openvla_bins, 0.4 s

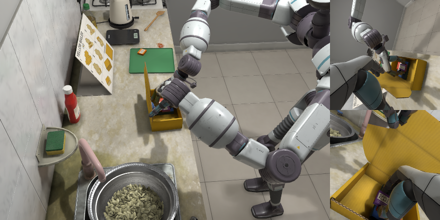R 0 -23 1651, -2 71 71, -99 10 -13, 37, tips 21 27 153, 30 85 155, 6 85 155. L -30 -33 1410, -55 43 72, -32 69 -65, 119, tips 21 14 152, 30 -130 154, 5 -130 154. Base. Camera 2112, 1 -70 -71

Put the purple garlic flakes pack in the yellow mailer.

128 128 128 128 128 128 95 128 123 128 128 132 128 128 132 128 128 128 128 128 128 128 255 128 128 128 128 128 128 128 128 128 128 128 128
